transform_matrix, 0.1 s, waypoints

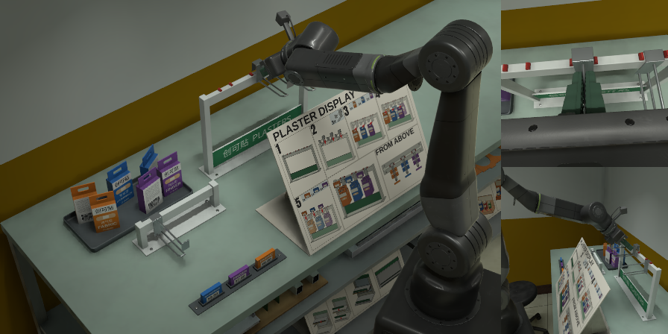R 601 -183 261, 68 -26 -69, -36 -93 0, 3. Base. Camera -143 1178 1363, 37 -64 -67, -87 -49 -2
matrix: 0.644 -0.360 0.675 0.601 -0.249 -0.933 -0.260 -0.183 0.724 -0.001 -0.690 0.261; gripper: 0.003
base: 0.000 0.000 0.000

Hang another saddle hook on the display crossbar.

matrix: 0.643 -0.360 0.676 0.606 -0.248 -0.933 -0.261 -0.185 0.725 0.000 -0.689 0.242; gripper: 0.000
